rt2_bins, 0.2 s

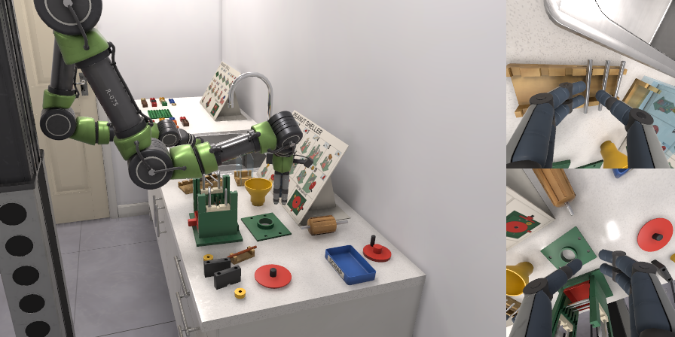R 578 -169 151, 0 0 -100, -41 -91 0, 24, tips 0 -21 145, 12 20 147, -12 20 147. L 457 268 47, 33 8 -94, 91 22 34, 14, tips 0 16 145, 12 -15 147, -12 -15 147. Base. Camera 124 -1182 709, 31 86 -39, 94 -33 3

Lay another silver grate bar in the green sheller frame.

0 128 128 128 128 128 128 206 128 128 128 128 128 128 128 128 128 128 128 121 128 128 128 225 128 128 128 128 128 128 128 128 128 128 128 128
